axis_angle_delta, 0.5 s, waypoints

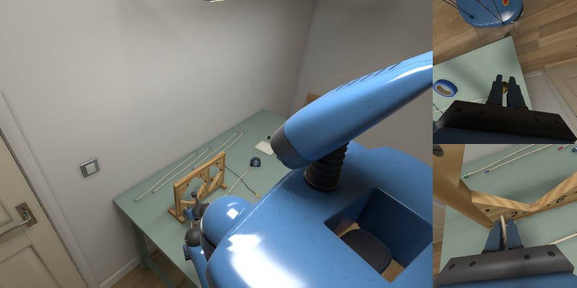R 632 60 71, 72 12 -68, 12 -99 -4, 14. L 332 172 154, 18 -10 -98, 27 96 -5, 14. Base. Camera -192 452 1215, 66 -45 -60, -54 -84 4

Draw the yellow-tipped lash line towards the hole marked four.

right position: 0.0 0.0 0.0; rotation: -0.66 -0.38 0.65 0.1
left position: -0.1 11.6 1.3; rotation: 0.63 -0.04 -0.78 18.6; gripper: 0.0
base: 0.0 0.0 0.0
